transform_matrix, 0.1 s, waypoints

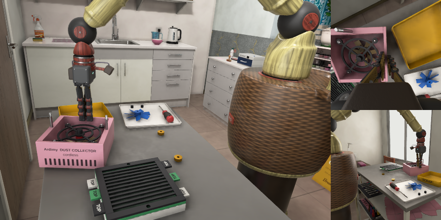R 745 96 95, 1 1 -100, 3 -100 -1, 7. Camera 509 848 434, -4 -93 -37, -100 2 7
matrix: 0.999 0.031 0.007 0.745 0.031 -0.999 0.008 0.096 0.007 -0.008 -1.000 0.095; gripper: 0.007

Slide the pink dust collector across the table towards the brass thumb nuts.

matrix: 0.987 0.162 -0.003 0.743 0.162 -0.987 0.004 0.098 -0.002 -0.004 -1.000 0.097; gripper: 0.005
